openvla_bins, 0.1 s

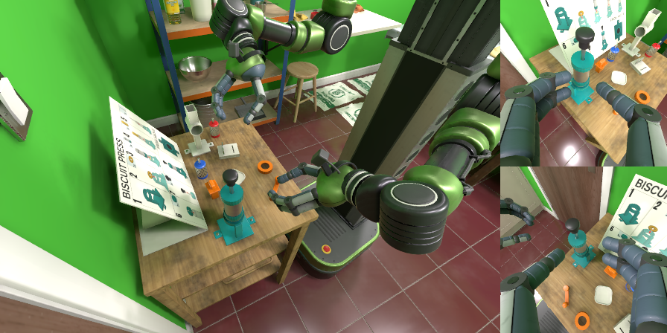R -36 -119 527, -23 97 1, -95 -23 23, 48, tips 0 -33 145, 12 32 146, -12 32 146. L 65 46 485, -79 13 60, 35 -71 61, 31, tips 0 25 145, 12 -24 147, -12 -23 146. Base. Camera 662, 1 -66 -76

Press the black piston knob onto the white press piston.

done
